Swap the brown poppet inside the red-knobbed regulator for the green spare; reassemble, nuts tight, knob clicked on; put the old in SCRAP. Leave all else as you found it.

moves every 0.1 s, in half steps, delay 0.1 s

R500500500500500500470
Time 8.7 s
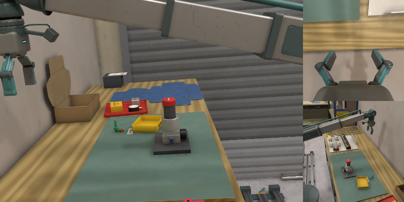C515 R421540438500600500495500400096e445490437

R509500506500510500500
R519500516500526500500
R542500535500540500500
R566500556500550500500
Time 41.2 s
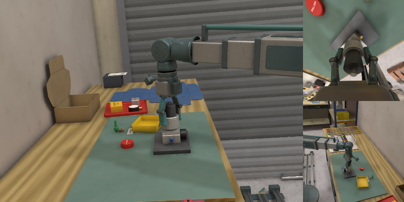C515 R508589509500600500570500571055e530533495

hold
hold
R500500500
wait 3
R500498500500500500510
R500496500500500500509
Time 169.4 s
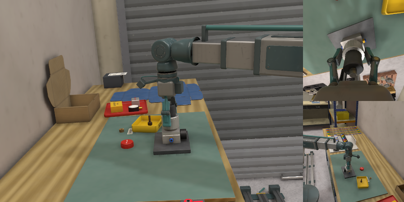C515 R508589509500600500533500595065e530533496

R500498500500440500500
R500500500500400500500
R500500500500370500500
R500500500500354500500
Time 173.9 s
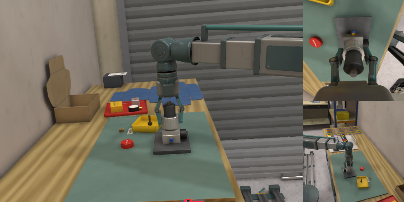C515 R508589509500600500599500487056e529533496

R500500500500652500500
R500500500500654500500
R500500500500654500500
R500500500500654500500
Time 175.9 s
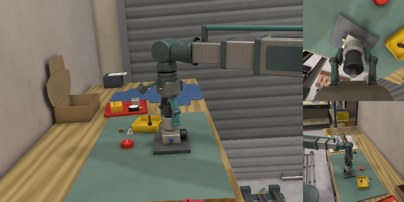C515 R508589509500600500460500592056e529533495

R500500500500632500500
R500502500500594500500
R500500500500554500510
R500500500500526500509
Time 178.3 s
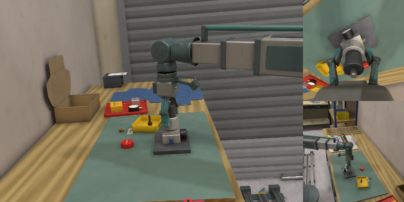C515 R508589509500600500477500403065e529533496

R500500500500348500500
R500500500500348500500
R500500500500346500500
R500500500500346500500
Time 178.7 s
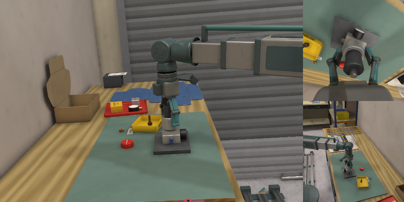C515 R508589509500600500557500418065e529533496

R500500500500346500500
R500500500500346500500
R500500500500346500500
R500500500500348500500
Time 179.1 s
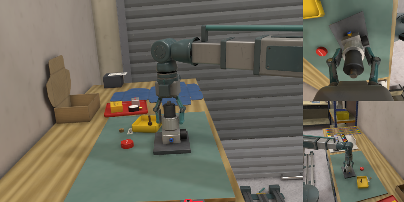C515 R508589509500600500597500477065e529533496

R500500500500372500500
R500500500500416500500
hold
hold
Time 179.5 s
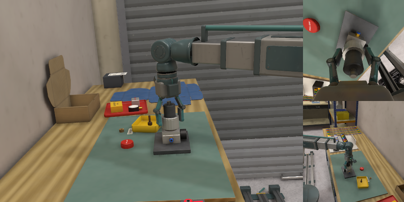C515 R508589509500600500592500540065e529533496

hold
hold
R500500500500500500480
hold
hold
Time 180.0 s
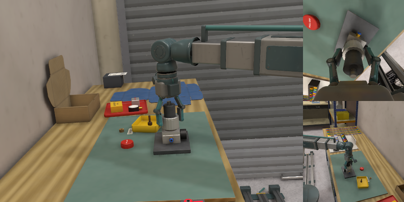C515 R508589509500600500590500544063e529533496

hold
hold
hold
R500500500500508500500
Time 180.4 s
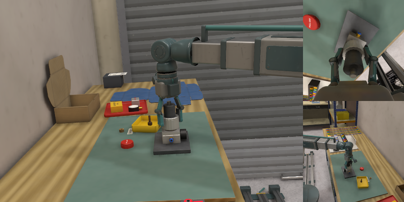C515 R508589509500600500590500544056e529533496

R500500500500546500500
R500500500500592500500
R500500500500628500500
R500500500500644500500
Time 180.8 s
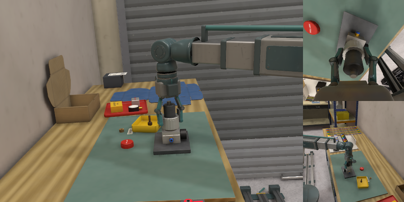C515 R508589509500600500599500517056e529533496

R500500500500650500500
R500500500500652500500
R500500500500654500500
R500500500500654500500
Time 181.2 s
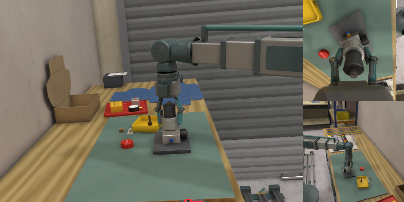C515 R508589509500600500580500440056e529533496

R500500500500654500500
R500500500500654500500
R500500500500654500500
R500500500500654500500
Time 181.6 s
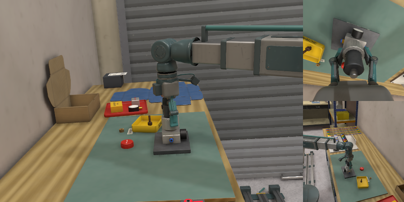C515 R508589509500600500509500400056e529534496

R500500500500654500500
R500500500500654500500
R500500500500654500500
R500500500500654500500
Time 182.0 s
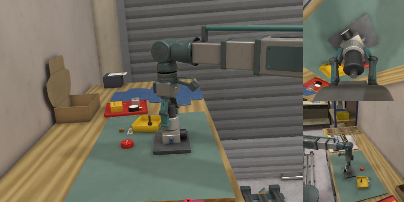C515 R508589509500600500440500420056e529534496

R500500500500654500500
R500500500500654500500
R500500500500654500500
R500500500500652500500
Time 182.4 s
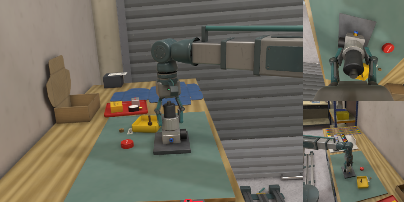C515 R508589509500600500400500491056e529534495

R500500500500652500500
R500500500500654500500
R500500500500654500500
R500500500500654500500
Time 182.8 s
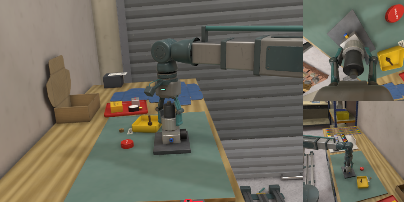C515 R508589509500600500426500568056e529534495

R500500500500654500500
R500500500500648500500
R500500500500614500500
R500500500500574500510
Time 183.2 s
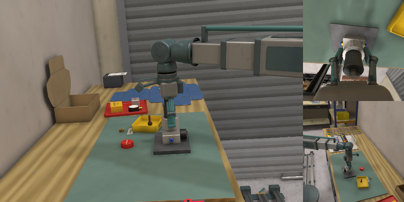C515 R508590509500600500501500600056e529534495

R500500500500538500509
R500500500500516500500
R500500500500498500500
R500500500500480500500
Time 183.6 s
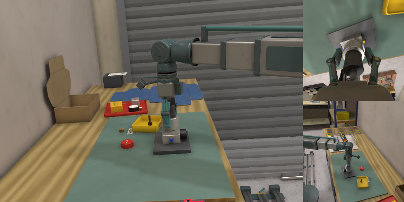C515 R508590509500600500533500595065e529534495

R500500500500440500500
R500500500500400500500
R500500500500370500500
R500500500500354500500
